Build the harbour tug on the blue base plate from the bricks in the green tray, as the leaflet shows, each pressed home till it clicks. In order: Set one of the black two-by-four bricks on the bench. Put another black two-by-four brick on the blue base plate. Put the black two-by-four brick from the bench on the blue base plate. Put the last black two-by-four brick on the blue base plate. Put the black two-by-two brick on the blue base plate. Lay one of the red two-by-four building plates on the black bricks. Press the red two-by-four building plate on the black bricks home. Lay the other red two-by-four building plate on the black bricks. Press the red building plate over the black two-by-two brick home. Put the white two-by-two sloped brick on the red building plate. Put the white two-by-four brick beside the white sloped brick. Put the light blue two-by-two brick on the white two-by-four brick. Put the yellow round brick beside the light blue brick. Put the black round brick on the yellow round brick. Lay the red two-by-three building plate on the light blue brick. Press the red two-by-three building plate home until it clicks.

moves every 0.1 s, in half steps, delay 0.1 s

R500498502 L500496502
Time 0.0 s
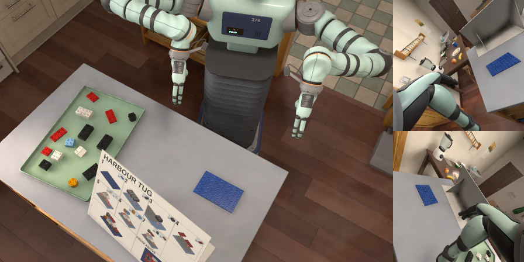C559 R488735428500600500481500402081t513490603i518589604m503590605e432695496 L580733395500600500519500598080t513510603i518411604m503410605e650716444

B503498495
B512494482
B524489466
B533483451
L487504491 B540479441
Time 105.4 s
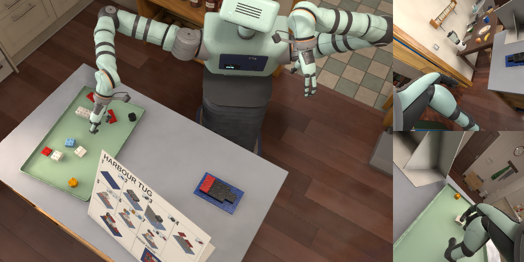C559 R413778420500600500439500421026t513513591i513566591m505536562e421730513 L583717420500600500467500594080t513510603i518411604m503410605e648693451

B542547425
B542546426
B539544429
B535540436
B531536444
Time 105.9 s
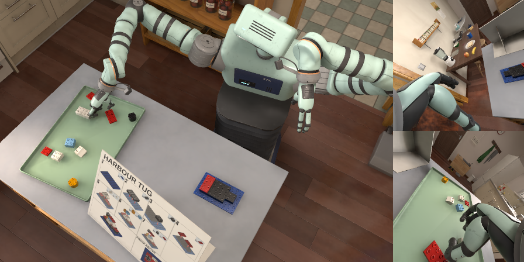C559 R412778436500600500419500441026t513513591i513566591m505536562e446730524 L576717388500600500495500600080t513510603i518411604m503410605e645693401

B525530454
B519522465
B512514477
B505507490
hold
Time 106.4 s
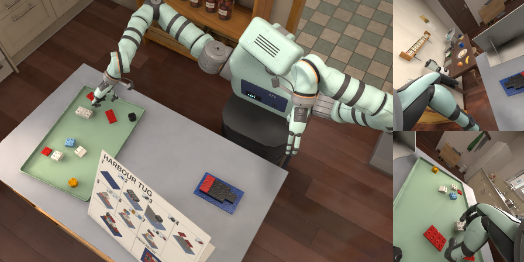C559 R414778445500600500411500455026t513513591i513566591m505536562e461730527 L568718372500600500511500599080t513510603i518411604m503410605e639693374

hold
hold
hold
hold
hold
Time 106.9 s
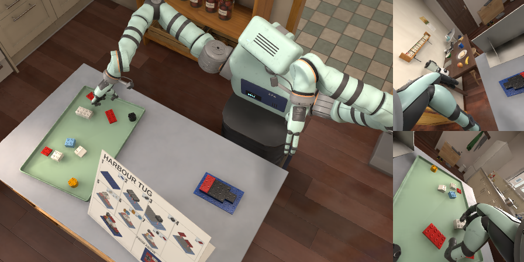C559 R413778446500600500411500455026t513513591i513566591m505536562e461730526 L567717373500600500511500599080t513510603i518411604m503410605e638693373

hold
hold
hold
R504510498
R504526498
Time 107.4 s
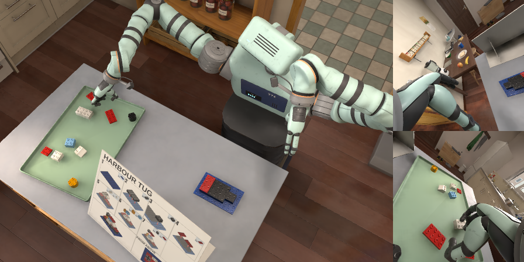C559 R413778446500600500411500455026t513513591i513566591m505536562e461730526 L567717373500600500511500599080t513510603i518411604m503410605e638693373

R504536498
R504538496
R504534496
R504528498
R504520500
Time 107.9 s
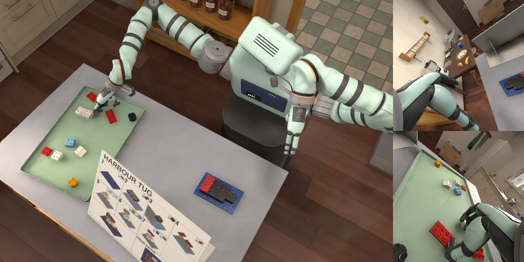C559 R414788445500600500411500455026t513513591i513566591m505536562e460730525 L567717372500600500511500599080t513510603i518411604m503410605e638693373

R504514500
hold
R502498500
hold
hold
R502510502500502502500
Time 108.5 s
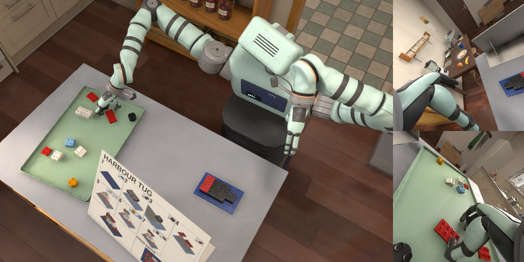C559 R414792444500600500411500455026t513513591i513566591m505536562e459729524 L567717372500600500511500599080t513510603i518411604m503410605e638693373

R502524502
R502530500
R500528500
R502522500
R504516502
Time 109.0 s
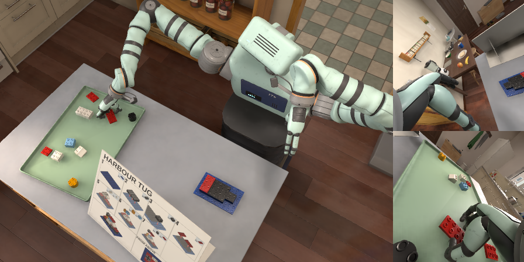C559 R414798444500600500410500456026t513513591i513566591m505536562e458730522 L567717372500600500511500599080t513510603i518411604m503410605e638693373

hold
R502502502
hold
Rt501498500
Rt501501500i500497501
Rt501504500i500495501
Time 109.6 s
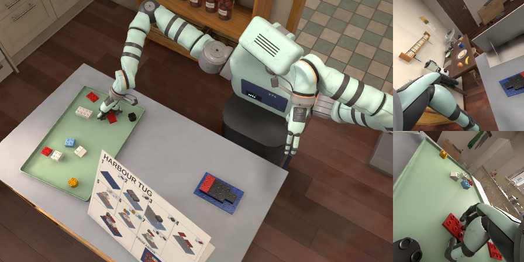C559 R414800444500600500410500456025t513513591i513566591m505536562e457730521 L567717372500600500511500599080t513510603i518411604m503410605e638693373

hold
Ri501495500
Ri500495500
Rt500501500
Rt500502500i500496501
